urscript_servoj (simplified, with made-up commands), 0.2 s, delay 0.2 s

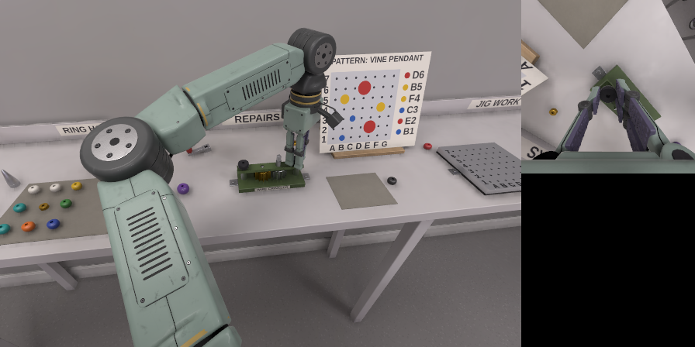R joints -37 105 76 92 74 103 68, 736 -97 70, 0 0 -100, -81 58 0, 25. Torso joints 558. Camera 240 -1 446, 76 0 -66, -1 -100 0
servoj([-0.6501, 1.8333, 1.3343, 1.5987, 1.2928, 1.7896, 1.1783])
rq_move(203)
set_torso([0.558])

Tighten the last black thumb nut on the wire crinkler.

servoj([-0.6477, 1.8277, 1.3261, 1.5938, 1.3004, 1.8046, 2.1078])
rq_move(255)
